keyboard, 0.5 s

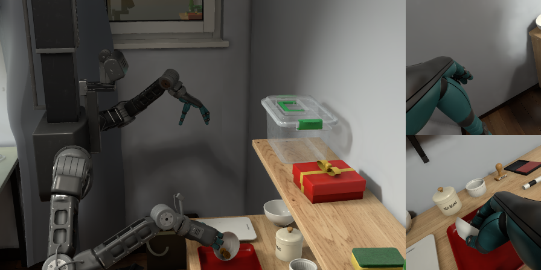R 48 930 1590, 43 62 65, 80 7 -59, 0, tips 15 39 123, 21 54 124, 4 51 124, -12 53 120. L -40 738 2257, 0 100 0, -99 0 -12, 96, tips 15 12 123, 21 -106 124, 4 -106 125, -13 -107 122. Base. Camera 1027, 0 33 94, 100 0 0

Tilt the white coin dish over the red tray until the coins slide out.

R> d10 r7 w2 i15 e11 j7
